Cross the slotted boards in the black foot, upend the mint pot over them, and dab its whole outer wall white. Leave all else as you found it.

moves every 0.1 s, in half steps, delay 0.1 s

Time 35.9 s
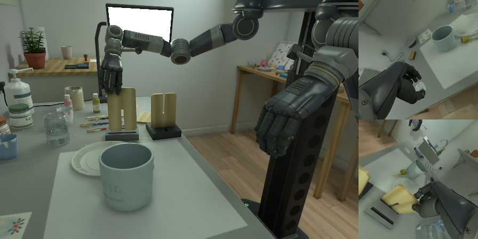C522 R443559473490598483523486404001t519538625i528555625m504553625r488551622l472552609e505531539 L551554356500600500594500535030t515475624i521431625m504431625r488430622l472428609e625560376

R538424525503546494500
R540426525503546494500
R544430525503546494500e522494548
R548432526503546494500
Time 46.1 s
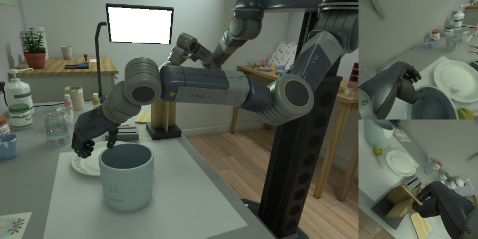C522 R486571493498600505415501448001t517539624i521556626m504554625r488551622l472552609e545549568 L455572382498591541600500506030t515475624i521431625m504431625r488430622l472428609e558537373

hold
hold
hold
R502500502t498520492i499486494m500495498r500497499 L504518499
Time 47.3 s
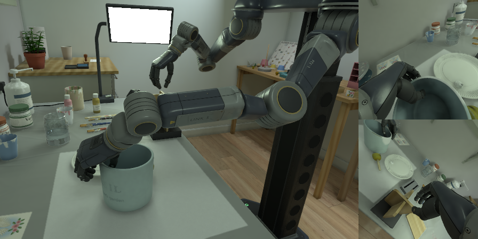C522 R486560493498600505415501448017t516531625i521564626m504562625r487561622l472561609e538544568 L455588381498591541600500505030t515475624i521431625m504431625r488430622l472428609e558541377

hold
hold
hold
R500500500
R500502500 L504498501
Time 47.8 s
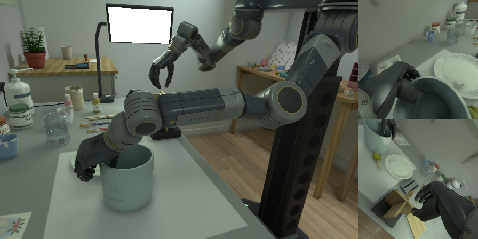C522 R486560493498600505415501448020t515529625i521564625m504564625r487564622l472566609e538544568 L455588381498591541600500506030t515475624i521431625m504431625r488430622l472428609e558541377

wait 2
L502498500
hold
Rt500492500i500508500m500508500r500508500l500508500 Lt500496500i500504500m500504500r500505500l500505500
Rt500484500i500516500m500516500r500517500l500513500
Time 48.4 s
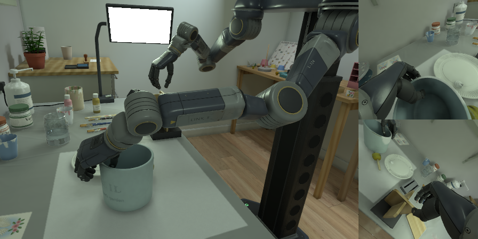C522 R486561493498600505415501448020t515529625i521564625m504565625r487565622l472567609e538545568 L455588381498591541600500506029t515475624i521431625m504431625r488430622l472428609e558541377

Rt500477500i500523500m500523500r500523500l500519500 Lt500496500i500504500m500504500r500505500l500505500
Rt500475500i500525500m500525500r500520500l499524496 Lt500496500i500504500m500504500r500505500l500505500
Rt500475499i500525499m500525500r500524500l500521493 Li500504500m500504500r500505500l500505500
Rt500483498m500517499r500518499l501513494 Lt500497500i500505500m500504500r500505500l500505500
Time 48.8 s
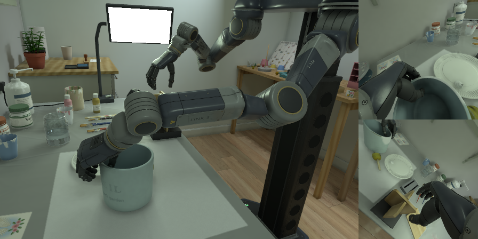C522 R486561493498600505415501448068t515506625i521589626m504589626r487588622l472590609e538545568 L455588381498591541600500506020t515470624i521436625m504436625r488436622l472434609e558541377

Rt500491498i500507498r500511499l500508496 Lt500497500i500505500m500504500r500505500l500505500
Rr500504499l500504498 Lt500496500i500505500m500504500r500505500l500505500
Lt500496500i500505500m500505500r500506500l500505500
Rt500499500 Lt499496500i500505500m500505500r500506500l501505500
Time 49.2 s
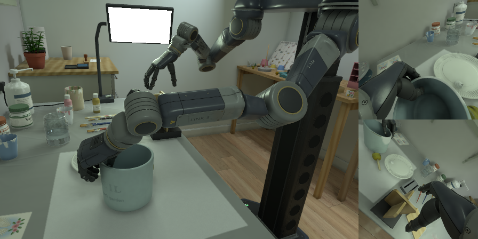C522 R486561493498600505415501448096t515489623i521602625m504606625r487606622l472604602e538545568 L455588381498591541600500506010t516466624i521442625m504441625r488443622l472441609e558541377

Lt499496500i500505500m500505500l501504500
Lt500496500i500500499m499500500
Lt501497499i500504499m500501499r500503500l500504500
Lt501488496i499508497m500503498l500503500
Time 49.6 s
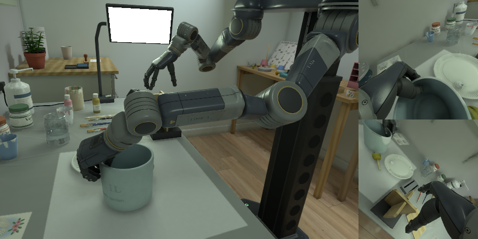C522 R486561493498600505415501448096t515487623i521601626m504606625r487607621l472605602e538545568 L455588381498591541600500506003t515463625i521445626m504445626r488449622l473446609e558541377

Lt502481492i499513495m501506497r501503498
Lt502479491i499513494m501507497r501504498
Li499514494
Lr500503499
hold
Lr501504498
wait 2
L508492501499500506500
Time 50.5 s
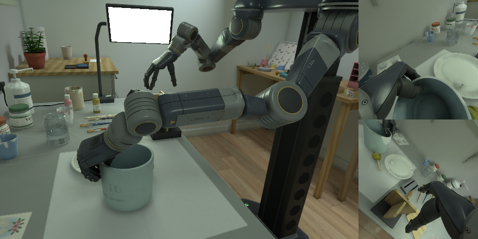C522 R486561493498600505415501448096t515488623i521601626m504606625r487607621l472605602e538545568 L455588381498591541600500505000t515461624i521446625m505446625r488450622l473449609e558541377

L520482501498500516500
L531472502499500524500
L536466501500500530500
L539466503498500533500
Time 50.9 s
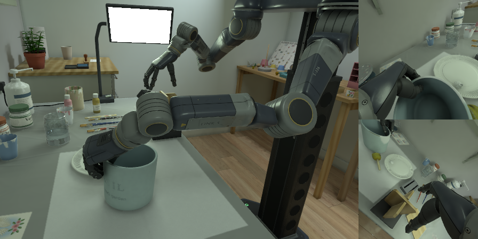C522 R486561493498600505415501448096t515488623i521601626m504606625r487607621l472605602e538545568 L458584381486591540599513505000t515461624i521446625m505446625r488450622l473449609e570551376

L541468503498500533500e568548509
L543468503500502534500
L545472502500502534500
L545474502498500533500t503479491i499513495r500502499
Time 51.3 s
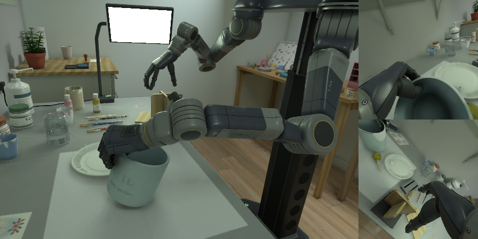C522 R486561493498600505415501448096t515488623i521601626m504606625r487607621l472605602e538545568 L466578382463585539592538505000t515462624i521446625m505446625r488451621l473449609e585562380

L547478502498500533500
L547480502500500532500
L549486504500502532500
L549488504498502533500
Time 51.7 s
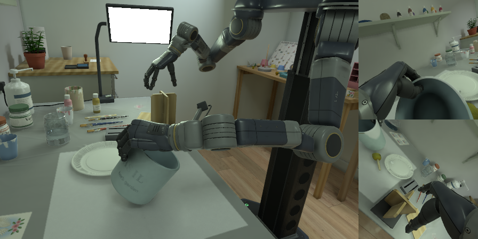C522 R486561493498600505415501448096t515488623i521601626m504606625r487607621l472605602e538545568 L475574382444574537580559504000t515462624i521447626m505447625r488451621l473449609e596570391

L549492504498500533500
L549494504500500532500
L551496503500502532500
L555498503498502533500
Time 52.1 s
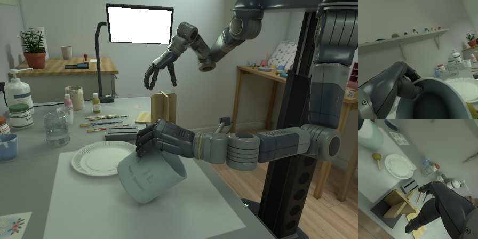C522 R486561493498600505415501448096t515488623i521601626m504606625r487607621l472605602e538545568 L484572383429560537566575504000t515463624i521447625m505447625r488451621l473449609e602574401

L557502503498500533500
L559504502498500533500t503477491i499510496m500504499
L557508503498502531500
L551512503499502526500
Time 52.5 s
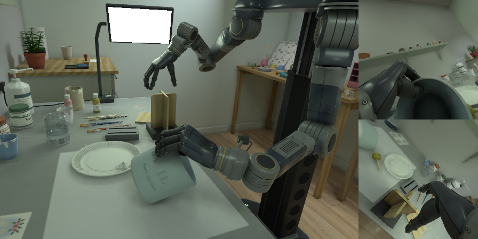C522 R486561493498600505415501448096t515488623i521601626m504606625r487607621l472605602e538545568 L496573383415540535543590502000t515463624i521447625m505447625r488452621l473449609e607576414

L541514503501502520500
L535516504500502518500
L533516504500500516500t503477490i500512495m500504497r500501500
L531518504500500514500
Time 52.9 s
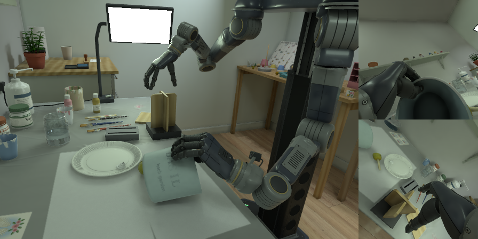C522 R486561493498600505415501448096t515488623i521601626m504606625r487607621l472605602e538545568 L505576384410526536528596501000t515462624i521447626m504447625r488451621l473449609e608576417

L527518503500502512500
L518514502499502508500
R502498500
hold
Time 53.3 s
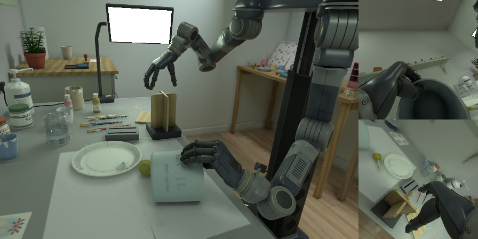C522 R486561493498600505415501448096t515488623i521601626m504606625r487607621l472605602e538545568 L510578384408519536520598501000t515462624i522447626m504446625r487451622l473449609e608576417

hold
hold
hold
hold
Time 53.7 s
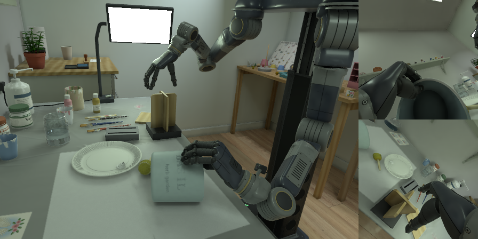C522 R486561493498600505415501448096t515488623i521601626m504606625r487607621l472605602e538545568 L510578384409519536520598501000t515462624i522447625m504446625r487451622l473449609e608576417

hold
hold
L502498500500500500500
Lm500505498r501503499
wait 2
R498494488500506498500 Lt501486495i498507497m500503499r500502499
R492490473498514498500 Lt500498500i500501500m500501500r500501500
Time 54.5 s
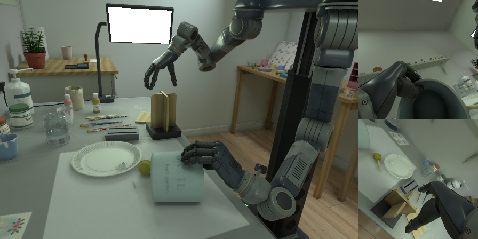C522 R486561493498600505414501449096t515488623i521601626m504606625r487607621l472605602e536544567 L510578384409519536520598501000t515463624i522447625m504447625r488451622l473449609e608576417

R490492455496520497500 Lt500501500i501499500m500499500r500499500l500499500
R493498442495526495500 Lt500502500i501497500m500497500r500497500l500497500
R497504434493530493500 Lt500502499i500496500m500496500r500496500l500496500
R501510431489530491500 L506500501t500505499i500492500m500493500r500493500l499492500
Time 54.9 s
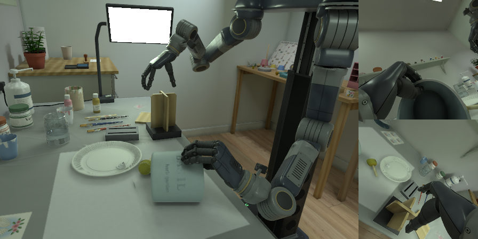C522 R484560482502600502407503464096t515488623i521601626m504606625r487607621l472605602e524544557 L510578384409519536520598501006t515466625i523445625m504445625r488449622l473447609e608576417

R506514435487530492500e462510440 L533500502t500513500i499486500m500488500r500484500l500485500
R506516439487530490500e470510443 L561500502502500500500t500520500i499483500m500484500r500474500l499479501
R509518442486530488500e478512442 L570500499507500493500t500524500i499479500m500475500r500472500l501475501
R509518444486530486500 L565502489512500486500t500524500i500473500m500472500r500472500l499476498
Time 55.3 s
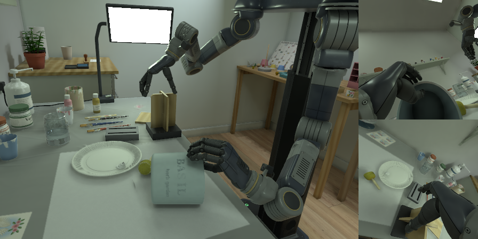C522 R485563468510599491401508485096t515488623i521601626m504606625r487607621l472605602e517547544 L518579384409519536521598502039t515482624i522428626m504429625r488427622l472427610e610575425

R507518447484528486500 L541506471521500475500t500524499i500473499m500476501r500473499l499477493
R507520447484528486500 L516510454530500464500t500517499i500481499m500481500r500483499l501484493
R508518451484528486500 L499510444533498459500t500510498m500488499r500491499
R508518453484526486500 L493510442531498458500i499496499m500494499r500496500l500492496
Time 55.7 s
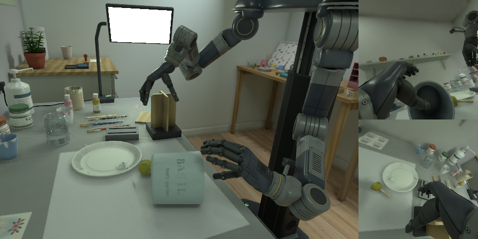C522 R486567455517596477402519505096t515488623i521601626m504606625r487607621l472605602e516551533 L525581377414532540542589519096t515510624i522397625m504398626r487397622l472402606e609575425

R508518455484526484500 L491508445531498456500
R508518457484526484500e502510467 L489508447531498456500t500501500
R509518459484526484500 L487510447529496456500
R509518461484526482500 L485510447527496456500
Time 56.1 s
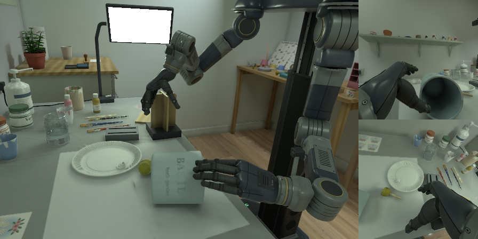C522 R488571445522590462408532521096t515488623i521601626m504606625r487607621l472605602e517554525 L523584365427548548567564538096t515512623i521396625m504394625r487393622l472396602e607576416

R509518461486526482500 L481510448526496454500
R507518461486524482500 L479510450526496454500
R509518462484524482500 L480510452526494454500
R509516464484526482500 L478510452526494454500
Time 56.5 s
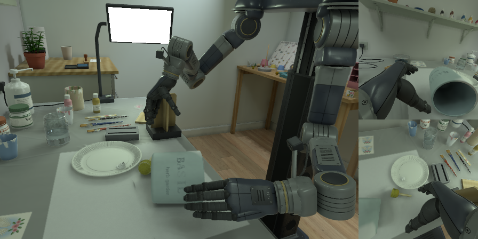C522 R490575435526581448419548534096t515488623i521601626m504606625r487607621l472605602e520557519 L519587354444560558582529549096t515512623i521396625m504394625r487393622l472396602e604574402

R509516464484526482500 L476510455524494454500
R508516465485524480500 L473512459522492453500
R508516467485524480500 L467512464522492453500e471462419
R508516467485524480500 L462510473522490453500
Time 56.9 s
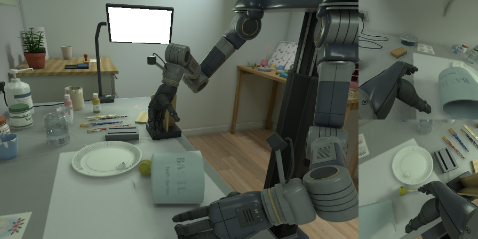C522 R491579426526570434434563541096t515488623i521601626m504606625r487607621l472605602e523559514 L514590344463564567583490555096t515512623i521396625m504394625r487393622l472396602e598567384

R508516467486524482500e508506487 L461506493522490453500
R510516468485524480500 L459502513522490455500
R510516470485524480500 L465500529522488455500
R510516470485524480500 L471496540522488453500
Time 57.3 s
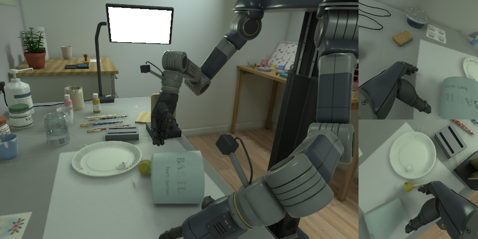C522 R493582419523560424451575544096t515488623i521601626m504606625r487607621l472605602e524560512 L507592343478562575571457556096t515512623i521396625m504394625r487393622l472396602e591560375

R508516471485524480500 L477494543522488453500
R508516471485524480500 L482494545522486455500
R510514470485524478500 L484494544522484455500
R510514470487524477500 L486494546522484455500
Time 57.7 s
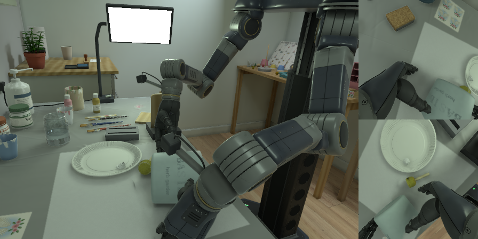C522 R494586411516547413474587542096t515488623i521601626m504606625r487607621l472605602e529563508 L502591353492552585541424550096t515512623i521396625m504394625r487393622l472396602e578551370

R510514470487522479500 L488494546520484455500
R509514473487522479500 L490494546521484457500
R505510479490518483500 L491494539519486463500
R506506487493512489500 L494494531516488472500
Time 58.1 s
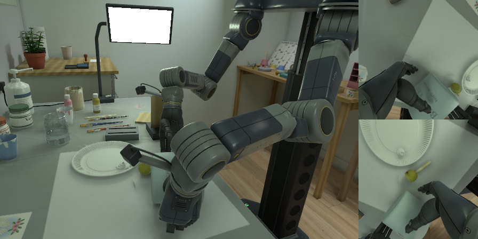C522 R496588404509538408494593537096t515488623i521601626m504606625r487607621l472605602e531564506 L499590362497541591511409541096t515512623i521396625m504394625r487393622l472396602e570545370

R503502496495506495500 L498496518508492485500
hold
R502498502 L502496502500500500500
hold
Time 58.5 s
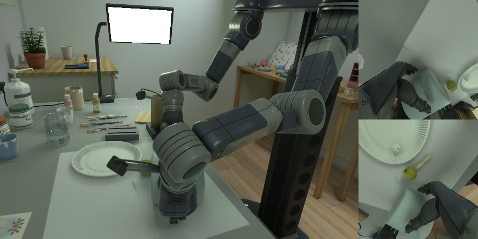C522 R496589402505534406501594534096t515488623i521601626m504606625r487607621l472605602e532565505 L498589366496534594496406534096t515512623i521396625m504394625r487393622l472396602e565542370

hold
hold
L502498504
hold
hold
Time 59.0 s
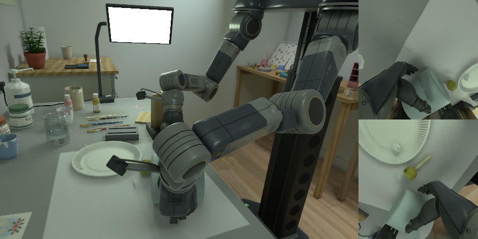C522 R496589402505534406501594534096t515488623i521601626m504606625r487607621l472605602e532565505 L498589366496534594496406534096t515512623i521396625m504394625r487393622l472396602e565542370

R501496504
hold
R500498502
hold
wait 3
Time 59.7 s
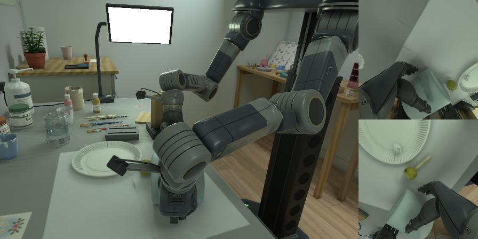C522 R496589402505534406501594534096t515488623i521601626m504606625r487607621l472605602e532565505 L498589366496534594496406534096t515512623i521396625m504394625r487393622l472396602e565542370

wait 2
R502504488 L504502512
R505508475502498498500 L503506522500498498500
R505506473 L503508526
R503504475 L501504524
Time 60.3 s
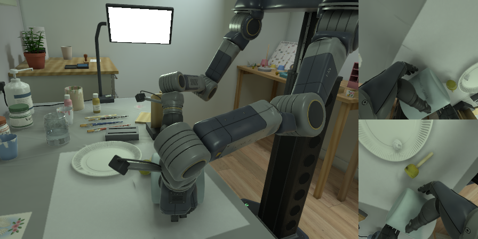C522 R497590398506535406501594535096t515488623i521601626m504606625r487607621l472605602e530563502 L498590369496534594495406534096t515512623i521396625m504394625r487393622l472396602e566545372

R503504477e486488486 L501502524
R501502478 L501502524
R501502480i500504499 L501504522
R503502479i500503499 L499502524
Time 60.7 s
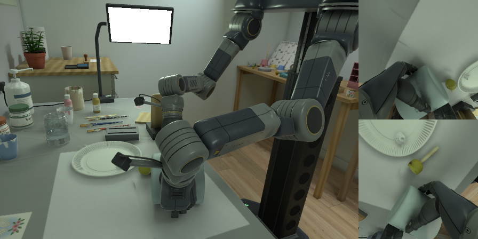C522 R497592393506536407501593536096t515488623i521605624m504607624r487607621l472605602e528561499 L498591372495535593495406535096t515512623i521394624m504392624r487393622l472396602e568548374

R504500483m501499501 Li501500500
L500500518i501502501m500503502
hold
Rt501503501m500496502r500498501 Li501503501m501505502
